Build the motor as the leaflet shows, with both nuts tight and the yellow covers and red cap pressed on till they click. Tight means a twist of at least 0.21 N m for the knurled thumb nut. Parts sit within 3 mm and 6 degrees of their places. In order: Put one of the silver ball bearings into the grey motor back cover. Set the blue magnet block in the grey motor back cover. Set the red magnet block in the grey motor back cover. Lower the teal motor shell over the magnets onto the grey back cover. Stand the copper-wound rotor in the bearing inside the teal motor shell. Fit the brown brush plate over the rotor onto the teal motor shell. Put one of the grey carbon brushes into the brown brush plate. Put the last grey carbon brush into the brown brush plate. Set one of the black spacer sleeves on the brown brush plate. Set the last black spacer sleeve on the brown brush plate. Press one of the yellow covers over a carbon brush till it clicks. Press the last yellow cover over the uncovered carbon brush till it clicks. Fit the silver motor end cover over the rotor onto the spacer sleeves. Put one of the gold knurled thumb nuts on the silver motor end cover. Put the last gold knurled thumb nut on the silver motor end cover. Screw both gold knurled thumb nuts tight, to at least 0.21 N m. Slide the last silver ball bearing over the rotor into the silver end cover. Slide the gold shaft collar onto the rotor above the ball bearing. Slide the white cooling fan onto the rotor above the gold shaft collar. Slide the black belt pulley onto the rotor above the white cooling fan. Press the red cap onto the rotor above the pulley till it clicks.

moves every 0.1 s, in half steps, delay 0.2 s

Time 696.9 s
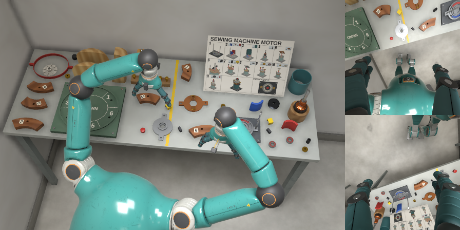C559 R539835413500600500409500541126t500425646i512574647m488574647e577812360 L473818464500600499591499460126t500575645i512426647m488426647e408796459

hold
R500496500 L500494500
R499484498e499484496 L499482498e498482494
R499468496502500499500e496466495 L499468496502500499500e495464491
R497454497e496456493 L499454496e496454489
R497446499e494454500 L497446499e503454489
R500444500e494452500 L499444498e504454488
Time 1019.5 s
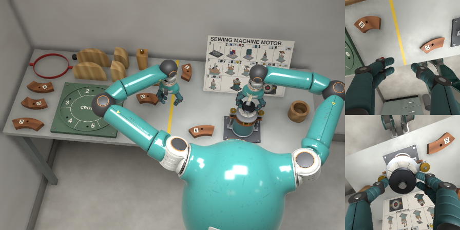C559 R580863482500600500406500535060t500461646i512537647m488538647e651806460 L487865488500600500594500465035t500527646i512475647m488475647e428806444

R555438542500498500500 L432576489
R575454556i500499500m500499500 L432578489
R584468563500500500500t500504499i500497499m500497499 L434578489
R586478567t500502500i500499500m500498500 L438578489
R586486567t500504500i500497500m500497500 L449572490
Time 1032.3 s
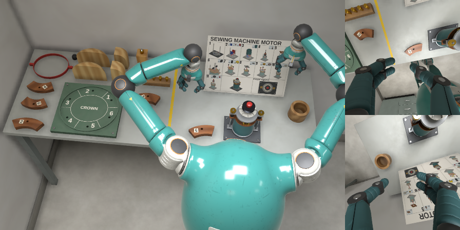C559 R624842515500600500406500535060t500461646i512538647m488538647e660799452 L512842491499600500593501465031t500524645i512476646m488476646e446802463

hold
hold
hold
hold
hold
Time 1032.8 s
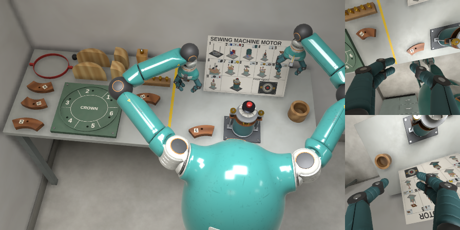C559 R624842515500600500406500535060t500461646i512538647m488538647e660799452 L509842492499600500593501464031t500524645i512476646m488476646e445802462

hold
hold
hold
hold
hold
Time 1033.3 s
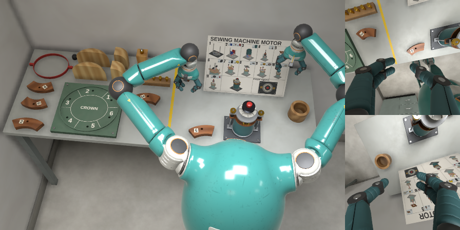C559 R624842515500600500406500535060t500461646i512538647m488538647e660799452 L509842492499600500593501465031t500524645i512476646m488476646e445802462

done
